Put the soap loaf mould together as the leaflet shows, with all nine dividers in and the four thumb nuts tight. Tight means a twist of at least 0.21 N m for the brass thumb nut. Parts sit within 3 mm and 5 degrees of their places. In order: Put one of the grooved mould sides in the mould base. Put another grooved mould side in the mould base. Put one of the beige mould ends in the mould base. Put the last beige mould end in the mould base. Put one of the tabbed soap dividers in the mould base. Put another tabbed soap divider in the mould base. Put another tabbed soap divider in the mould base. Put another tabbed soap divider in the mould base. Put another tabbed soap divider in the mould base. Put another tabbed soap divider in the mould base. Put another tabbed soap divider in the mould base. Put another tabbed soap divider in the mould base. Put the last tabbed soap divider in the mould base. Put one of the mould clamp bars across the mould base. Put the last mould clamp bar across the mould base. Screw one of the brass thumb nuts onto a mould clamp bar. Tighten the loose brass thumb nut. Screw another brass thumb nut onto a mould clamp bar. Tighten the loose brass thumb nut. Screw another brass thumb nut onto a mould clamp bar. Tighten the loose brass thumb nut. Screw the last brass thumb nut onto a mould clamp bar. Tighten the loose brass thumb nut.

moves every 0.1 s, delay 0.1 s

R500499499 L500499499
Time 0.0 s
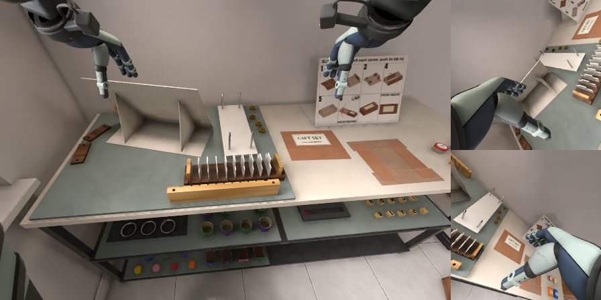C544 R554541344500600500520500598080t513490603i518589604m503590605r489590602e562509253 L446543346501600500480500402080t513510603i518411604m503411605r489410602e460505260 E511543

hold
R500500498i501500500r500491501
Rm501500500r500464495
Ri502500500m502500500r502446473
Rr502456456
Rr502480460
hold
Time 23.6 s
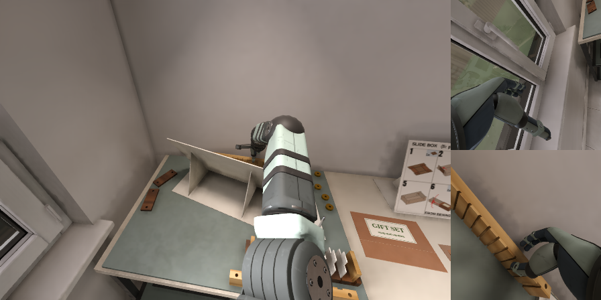C538 R529651432500600500516500599034t513516604i520563606m506563605r491534555e531564348 L384585195500600500573499431080t513510603i518411604m503411605r489410602e451509201 E439538

R480498502
R491498500
hold
hold
hold
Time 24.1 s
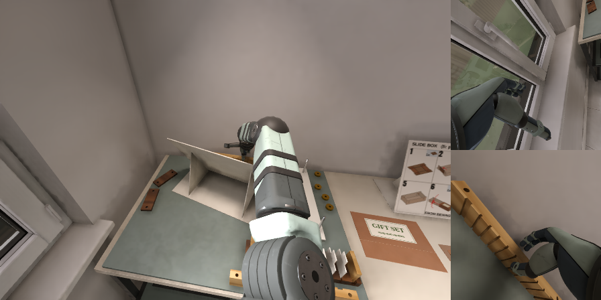C538 R522650433500600500516500599034t513516604i520563606m506563605r491534555e528565348 L384585195501600500573500431080t513510603i518411604m503411605r489410602e451509201 E439538

hold
hold
hold
hold
R501491498
R500483499
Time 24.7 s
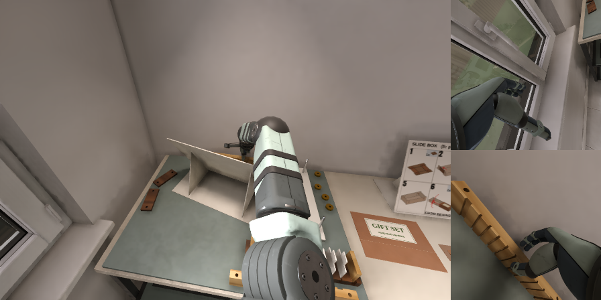C538 R522650433500600500516500599034t513516604i520563606m506563605r491534555e528564348 L384585195501600500573499431080t513510603i518411604m503411605r489410602e451509201 E439538

R499482500500501500500
R499488500500502500500
R499500501500503500500
R499509502501504500500
R500509501
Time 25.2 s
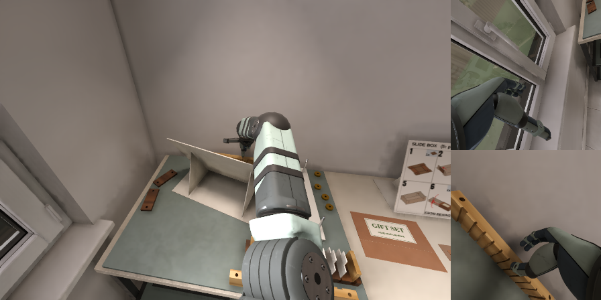C538 R521646434500600500520500598034t513516604i520563606m506563605r491534555e526564348 L384585195501600500573500431080t513510603i518411604m503411605r489410602e451509202 E439538

R500503500
R500499498500500500500
hold
hold
hold
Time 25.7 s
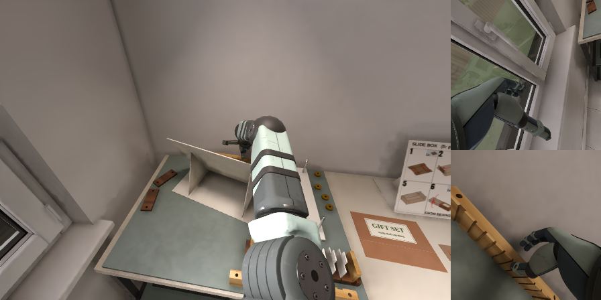C538 R521648435500600501521499598034t513516604i520563606m506563605r491534555e526565348 L384585195501600500573500431080t513510603i518411604m503411605r489410602e451509201 E439538

hold
R500506499
R500514498500501500500
R501518498
R501516499
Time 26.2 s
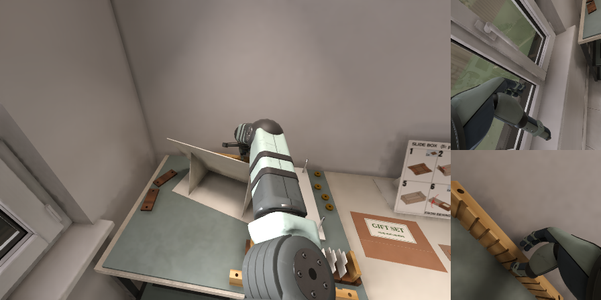C538 R521654434500600500522500598034t513516604i520563606m506563605r491534555e524568349 L384585195501600500573499431080t513510603i518411604m503411605r489410602e451509201 E439538

R501512499
R500507498
R500502498
hold
hold
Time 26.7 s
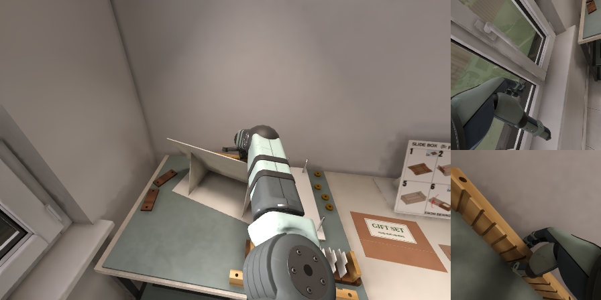C538 R521657435500600500522500598034t513516604i520563606m506563605r491534555e523572349 L384585195501600500573499431080t513510603i518411604m503411605r489410602e451509201 E439538

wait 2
Rt500503500i500494499m500497500
Rt500505500i500493499m500495500
hold
Rt500504500i500495500m500495500
Rt500504500m500495500
Rt500504500i499501500m500495500
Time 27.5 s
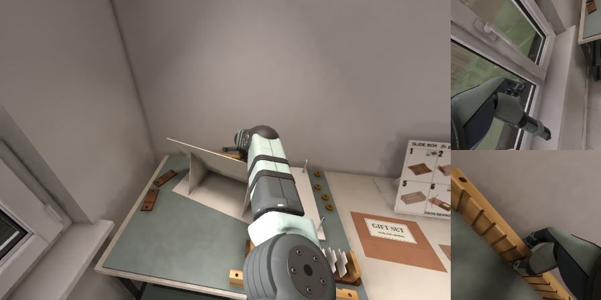C538 R521657435500600501522499598021t513522604i521555605m506556605r491534555e523572349 L384585195501600500573499431080t513510603i518411604m503411605r489410602e451509201 E439538

Rt500504500m500495500
Rt500503499i499497499m500498499
Rt501510497i499492499m499494497r500500498
Rt502518494i499489498m499491496
Rt502520493i499490497m499490495r500500497
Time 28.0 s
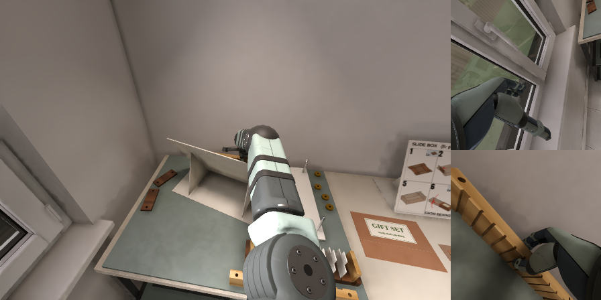C538 R521657435500600501522499598018t513524604i519554605m505554605r491534554e523572349 L384585195501600500573499431080t513510603i518411604m503411605r489410602e451509201 E439538

Rt502520493i499489497m500489496
Rr500500498
Rr500500498
Rr500500498
R500492497
R500480496r500501498
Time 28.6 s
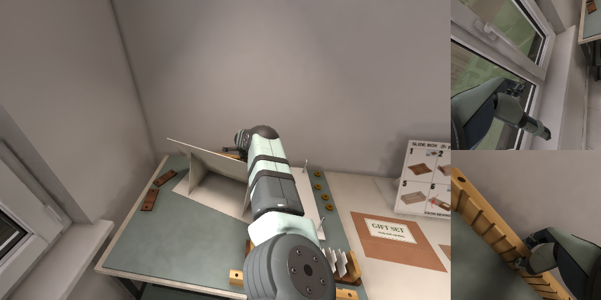C538 R521657434500600500522500598016t513525604i520554606m506554605r491534550e524571349 L384585195501600500573499431080t513510603i518411604m503411605r489410602e451509201 E439538

R500467492501498500500e505469495
R501460483501495500500e509457491
R502459474500492500500r500501498e512452486
R504461465499488500500e513449480
R505460463500486500500e510450476
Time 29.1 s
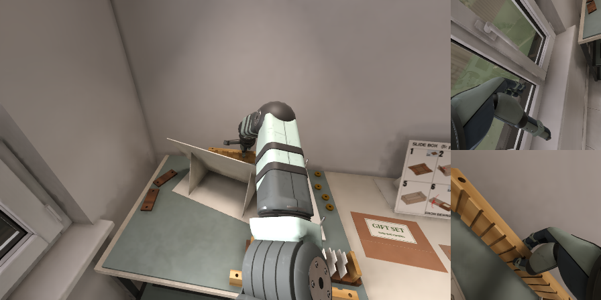C538 R522639425500600501511499599016t513524604i520554606m506554605r491536548e529548343 L384585195501600500573499431080t513510603i518411604m503411605r489410602e451509201 E439538

R505454468500487500500e499452474
R502449478500490500500e486459475
R500445488499493500500e477467477
R497444493499495500500e474474479
R493444493500496500500e475477479
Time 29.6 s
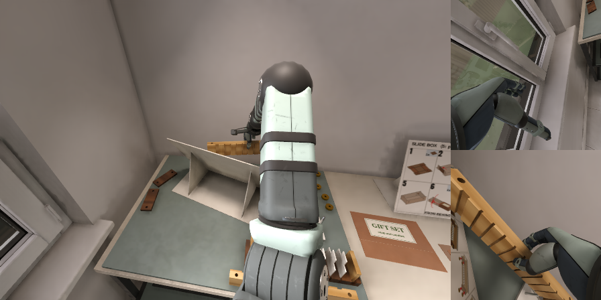C538 R523613415500600501494499600016t513524604i520553606m506554605r491536547e523528330 L384585195501600500573499431080t513510603i518411604m503411605r489410602e451509201 E439538

R489447488500495500500e477479477
R486453481500492500500e480480476
R483458475500489500500e483482476
R481464472500485501500e485485477
R479469470499483501500e486488479
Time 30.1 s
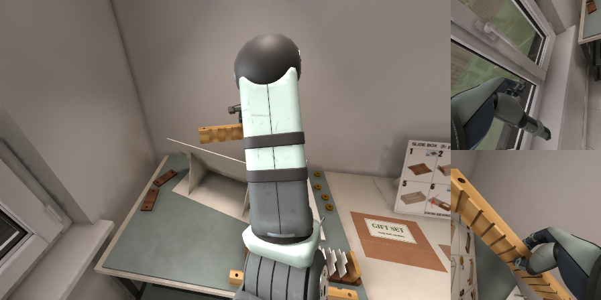C538 R514589404500600501474499597016t513524604i520553606m506554605r491536547e513517317 L384585195501600500573500431080t513510603i518411604m503411605r489410602e451509202 E439538

R479473469499482500500e487490480
R478474468500481500500e485492480
R477476466500481500500e488492480
R476477465500481500500e488493481
R477480464500482501500t503520493i498489496e489494482
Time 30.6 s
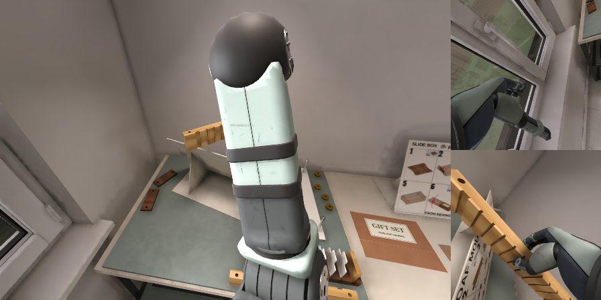C538 R502577387500600501443499582016t513524604i520553606m506554605r491536547e506512305 L384585195501600500573499431080t513510603i518411604m503411605r489410602e451509202 E439538

R478490465499484501500e485498485
R479506469499488500500e480502489
R483519476500492500500e480505494
R491524486
R497520494
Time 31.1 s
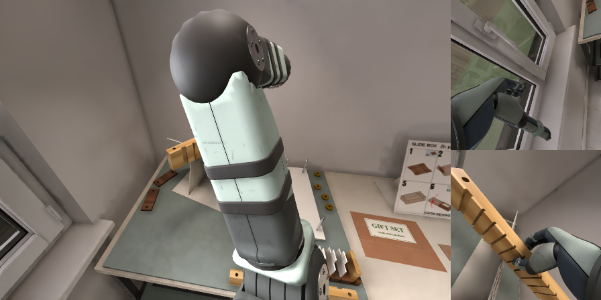C538 R494583375500600501431500573016t514524604i519553605m506553605r491536547e497513300 L384585195501600500573499431080t513510603i518411604m503411605r489410602e451509202 E439538

R501510498
hold
hold
hold
B499500501
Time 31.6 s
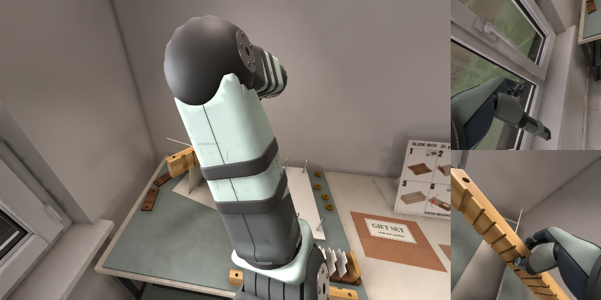C538 R493586375500600500431500573016t514524604i519553605m506553605r491536547e496514301 L384585195500600500573500431080t513510603i518411604m503411605r489410602e451509202 E439538

B494498501
B485494500
B475491500
B467488500
B459485501
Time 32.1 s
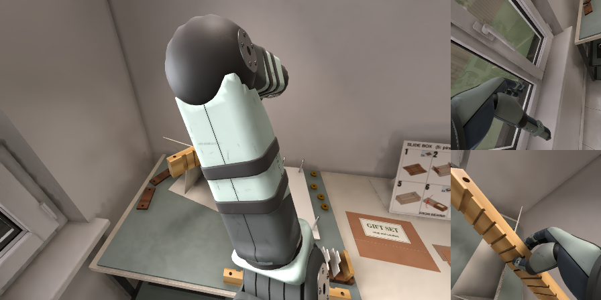C538 R495586374500600500431500573016t514524604i519553605m506553605r491536547e498513300 L385585195501600500573499431080t513510603i518411604m503411605r489410602e453509201 E439538

B452482501
B446480501
B441478500
B438477501
B434476501
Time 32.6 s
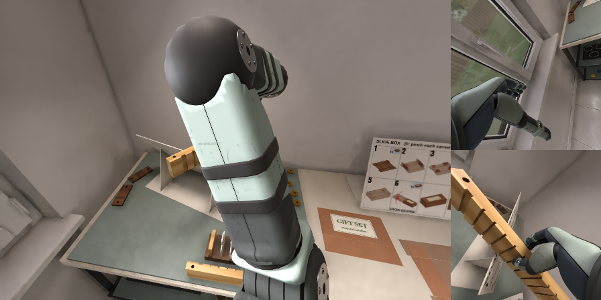C538 R494586374500600500431500573016t514524604i519553605m506553605r491536547e497513301 L385585195501600500573499431080t513510603i518411604m503411605r489410602e452509202 E439538

Rt501520493i499489496m499491496 B434476501
B434475501
B435476501
B437477501
B441479501
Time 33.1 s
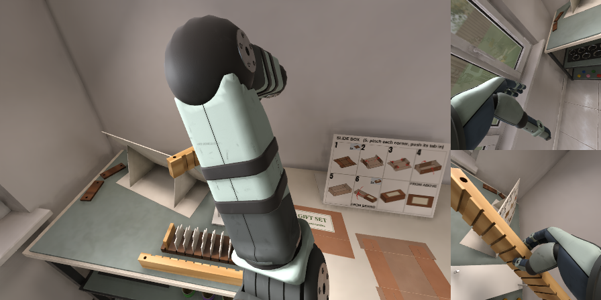C538 R493586375500600500431500573016t513524604i520553605m506553605r491536547e496514301 L384585195501600500573499431080t513510603i518411604m503411605r489410602e451509202 E439538

B447480501
B452482500
B458485500
B466488500
B476491501
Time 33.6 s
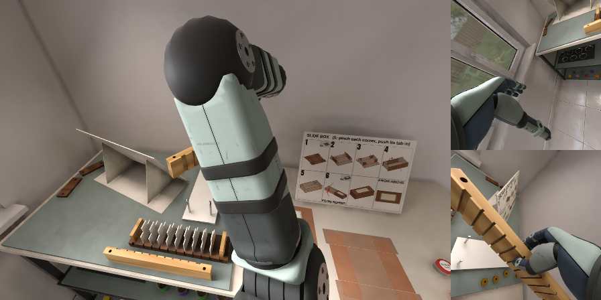C538 R493586375500600500431500573016t513524604i520553605m506553605r491536547e493514301 L384585195500600500573500431080t513510603i518411604m503411605r489410602e448509202 E439538

B484493501
hold
hold
hold
hold
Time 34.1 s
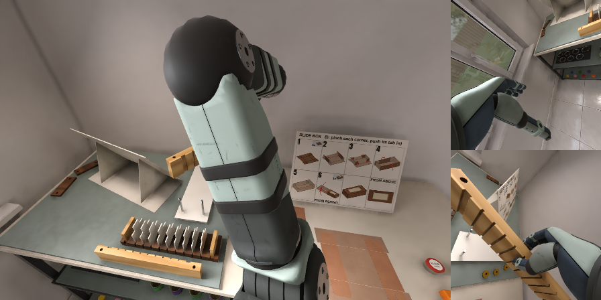C538 R493586375500600500431500573016t513524604i520553605m506553605r491536547e496514301 L384586195501600500573499431080t513510603i518411604m503411605r489410602e451509202 E439538

hold
hold
hold
hold
hold
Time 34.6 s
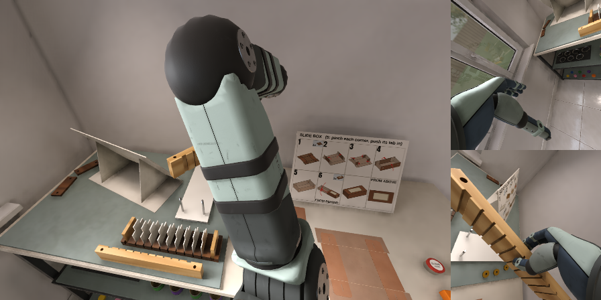C538 R493586375500600500431500573016t513524604i520553605m506553605r491536547e496514301 L384585195500600500573500431080t513510603i518411604m503411605r489410602e451509202 E439538

hold
hold
R495507504500496500500
R487517511500491500500
R478528519500486500500
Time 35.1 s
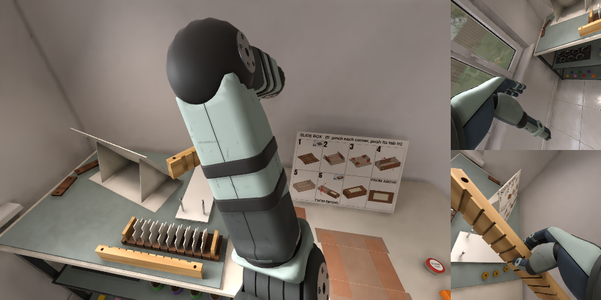C538 R491589377500600500427500568016t513524604i520553605m506553605r491536547e496515306 L384585195501600500573500431080t513510603i518411604m503411605r489410602e451509202 E439538

R474534524500483500500
R472537526500482500500
R472537525500481501500
R472536523500481501500
R473535523501482500500
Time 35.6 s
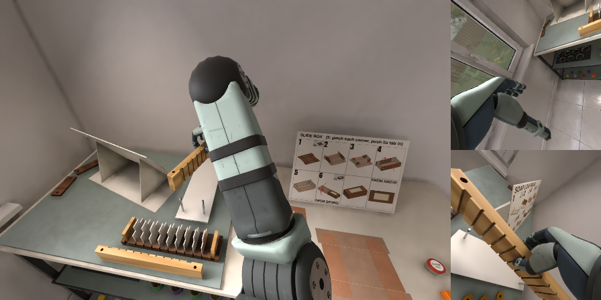C538 R476609390500600499409500541016t513524604i520553605m506553605r491536547e498530327 L385585195501600500573499431080t513510603i518411604m503411605r489410602e451509201 E439538

R475532521501484500500
R478528518500486501500
R483522514500488500500
R488516510501491500500
R493511505
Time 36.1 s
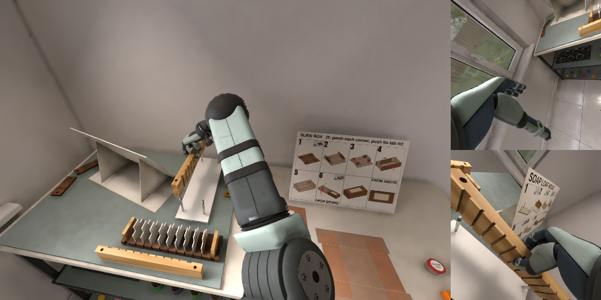C538 R465624400501600499402501518016t513524604i520553605m506553605r491536547e502550341 L385585195501600500573499431080t513510603i518411604m503411605r489410602e451509201 E439538

R497508501501498501500
R499503499
hold
R501498498
hold
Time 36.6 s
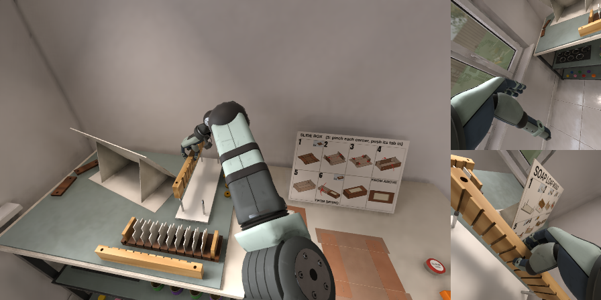C538 R464627401500600500401500516016t513524604i520553605m506553605r491536547e502553342 L385585195501600500573499431080t513510603i518411604m503411605r489410602e451509201 E439538

hold
hold
hold
hold
hold
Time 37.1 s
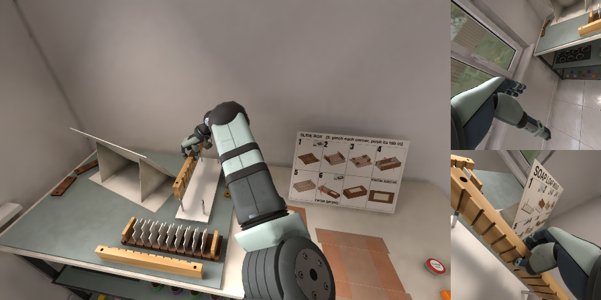C538 R464627401500600500401500516016t513524604i520553605m506553605r491536547e502553342 L385585195501600500573499431080t513510603i518411604m503411605r489410602e451509201 E439538

R501498498
hold
hold
R500503499500499499500
R498508500
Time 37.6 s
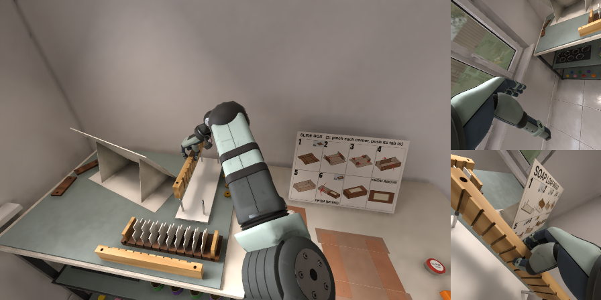C538 R464628401501600500401501515016t513524604i520553605m506553605r491536547e502554343 L385585195501600500573500431080t513510603i518411604m503411605r489410602e451509201 E439538

R498508500t502519494
R499505499501499500500
R500501498
hold
hold
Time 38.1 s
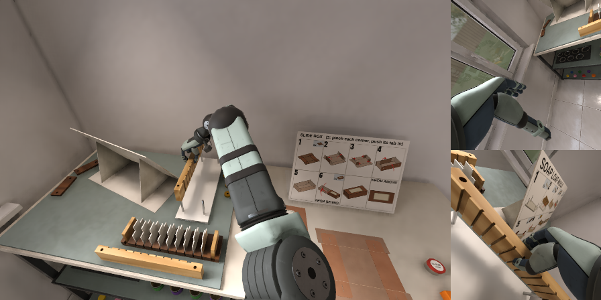C538 R463631401501600501401501514016t513524604i520553605m506553605r491536547e502556343 L385585195501600500573499431080t513510603i518411604m503411605r489410602e451509201 E439538

hold
hold
R500499498
R499500498
R499500498500500499500
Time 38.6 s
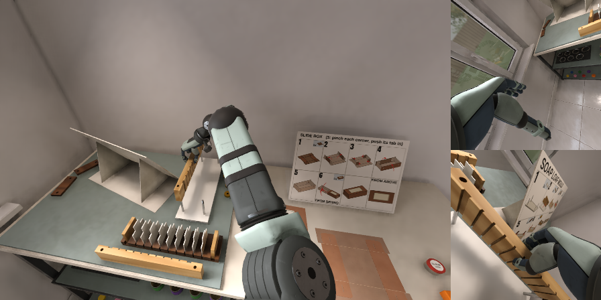C538 R463631401501600501401501514016t513524604i520553605m506553605r491536547e502557343 L385585195501600500573499431080t513510603i518411604m503411605r489410602e451509201 E439538

R500501498
R501501498
R501501498
R500502498
R500503498
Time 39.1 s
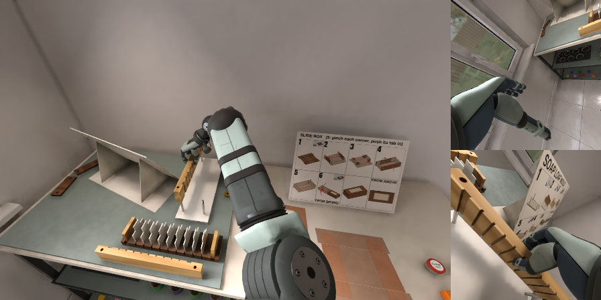C538 R463633401502600501401502514016t513524604i520553605m506553605r491536547e501558344 L385585195501600500573499431080t513510603i518411604m503411605r489410602e451509201 E439538

R501503498
R501503498
R501504498
R500504499
R500503499
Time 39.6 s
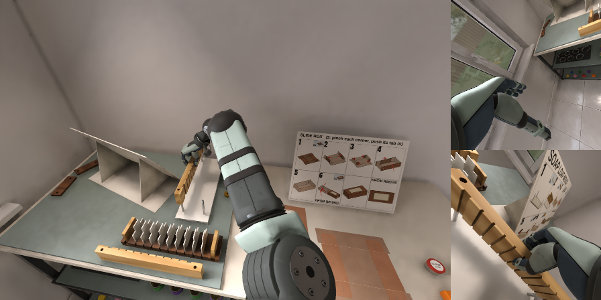C538 R463636402502600501401502514016t513524604i520553605m506553605r491536547e501560344 L385585195501600500573499431080t513510603i518411604m503411605r489410602e451509201 E439538

R501501498
R501500498
hold
hold
hold
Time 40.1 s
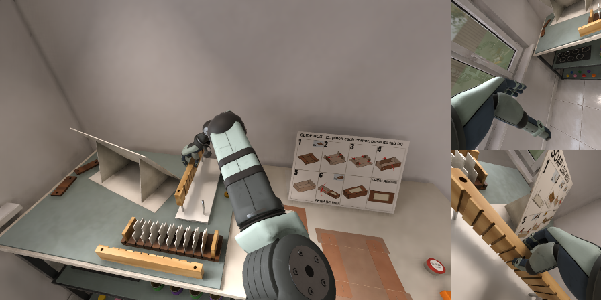C538 R463637402502600501401502514016t513524604i520553605m506553605r491536547e501560344 L385585195501600500573499431080t513510603i518411604m503411605r489410602e451509201 E439538

hold
hold
R501498498
R501501498
R500503498
R500503498
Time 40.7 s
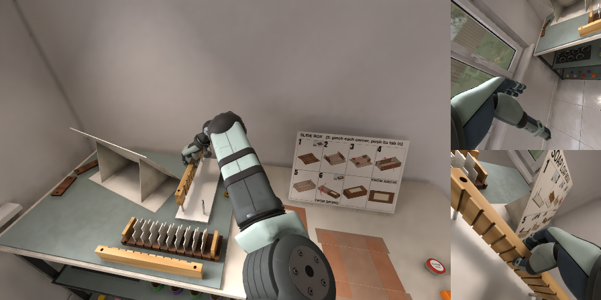C538 R463639402502600501401502514016t513524604i520553605m506553605r491536547e501561344 L385585195501600500573499431080t513510603i518411604m503411605r489410602e451509201 E439538

R500503498
R501503498
R501503498
R500503498
R500503498
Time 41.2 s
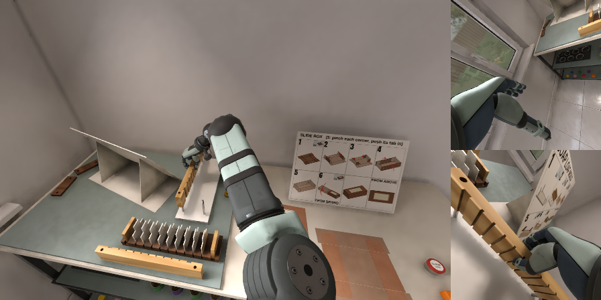C538 R463641402502600500401502514016t513524604i520553605m506553605r491536547e501563345 L385585195501600500573499431080t513510603i518411604m503411605r489410602e451509201 E439538

R501503498
R501503498
R500503498
R500503498
R501503498
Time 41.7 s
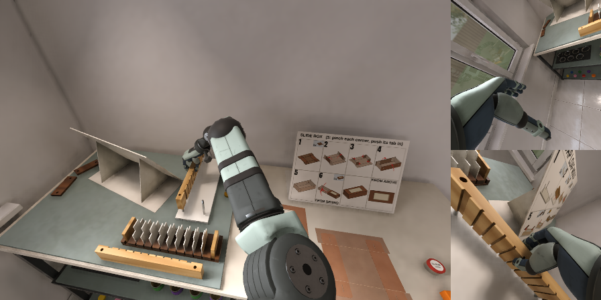C538 R463644402502600501401502514016t513524604i520553605m506553605r491536547e501565345 L385585195501600500573499431080t513510603i518411604m503411605r489410602e451509201 E439538

R501504498
R501504498
R500503498
R500503498
R501503498
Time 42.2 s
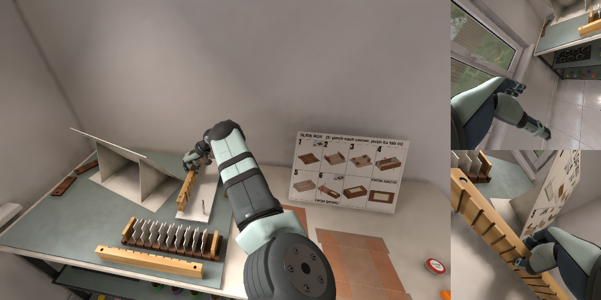C538 R463647402502600501401502514016t513524604i520553605m506553605r491536547e501567346 L385585195501600500573499431080t513510603i518411604m503411605r489410602e451509201 E439538

R501503498
R500503498
R501503498
R501503498
R501503498
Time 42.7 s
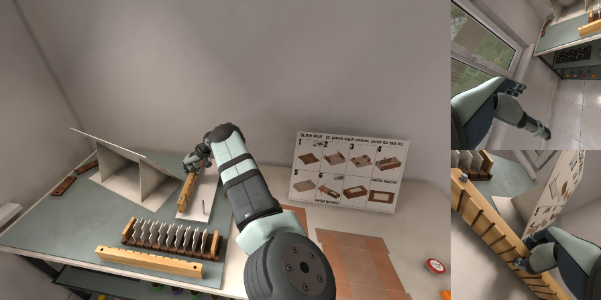C538 R463650401502600501401502514016t513524604i520553605m506553605r491536547e501569346 L385585195501600500573499431080t513510603i518411604m503411605r489410602e451509201 E439538

R501503498
R501503498
R500503498
R500504498
R501502498
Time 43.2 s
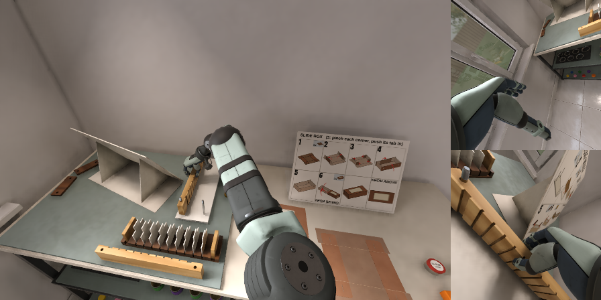C538 R463653401502600501401502514016t513524604i520553605m506553605r491536547e501572346 L385585195501600500573499431080t513510603i518411604m503411605r489410602e451509201 E439538

hold
Ri498488495
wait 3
R501499498t501510497i500494498m500496498
Rt500499500i501500500m500499500
Ri500501500m500501500
Rt500499500
Ri499501500m500501500
Rt500499500m500501500
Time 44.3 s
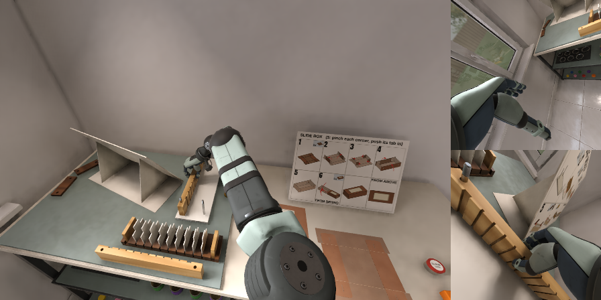C538 R463654402502600501401502514021t513522605i519556605m506556606r491536547e501572347 L385585195501600500573499431080t513510603i518411604m503411605r489410602e451509201 E439538

Rt500495500i500505500m500505500
Rt500493500i500509500m500509499r500499504
Ri500507500m500507500r500498505
Rt500497500i500503500m500503500r500498506
Rr500499505
hold
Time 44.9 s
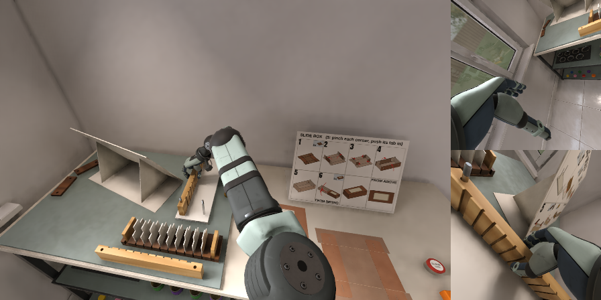C538 R463654402502600501401502514035t513515605i519563605m506563605r491533554e501572347 L384585195501600500573499431080t513510603i518411604m503411605r489410602e451509202 E439538

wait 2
R500498498
hold
R500494499
R500486499
R500478498
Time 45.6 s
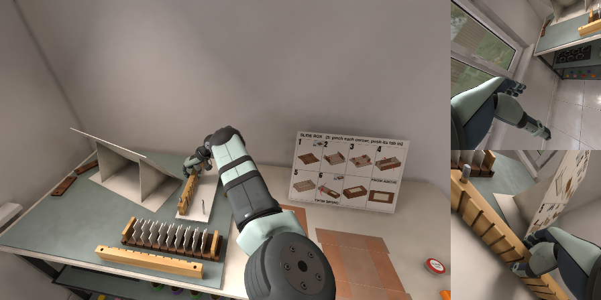C538 R463651402502600501401502514035t513515605i519563605m506563605r491534555e501570346 L385585195501600500573499431080t513510603i518411604m503411605r489410602e451509201 E439538

R500472498
R501472498
R501478498
R501487498
R500493499
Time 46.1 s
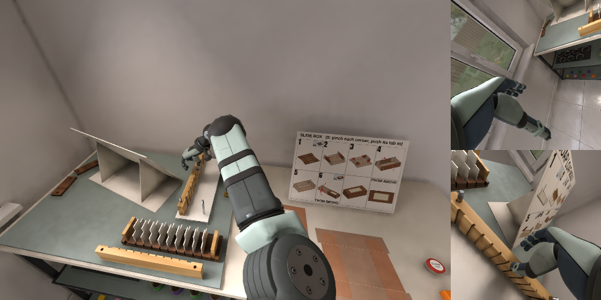C538 R463640402502600501401502514035t513515605i519563605m506563605r491534555e501562345 L385585195501600500573500431080t513510603i518411604m503411605r489410602e451509202 E439538

hold
hold
hold
hold
Re503498500
Re509494501
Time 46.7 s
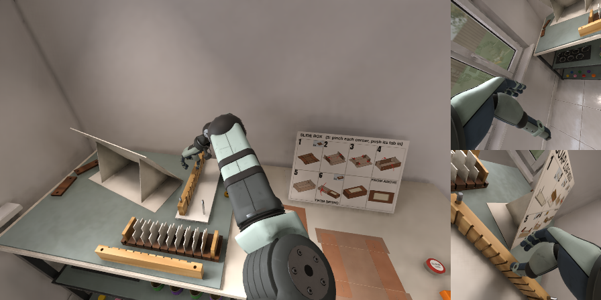C538 R463640402502600501401502514035t513515605i519563605m506563605r491534555e502561345 L385585195501600500573499431080t513510603i518411604m503411605r489410602e451509202 E439538

Re511493501
R500499498
hold
hold
R500485498
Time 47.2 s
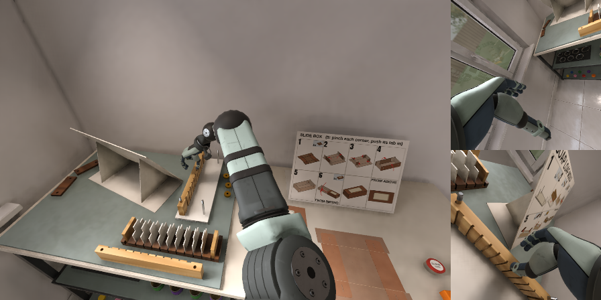C538 R463640402502600501401502514035t513515605i519563605m506563605r491534555e504559345 L384585195501600500573500431080t513510603i518411604m503411605r489410602e451509202 E439538

R500471498
R498459494
R495458488500501500500
R490466480500506500500
R488479474500512500500
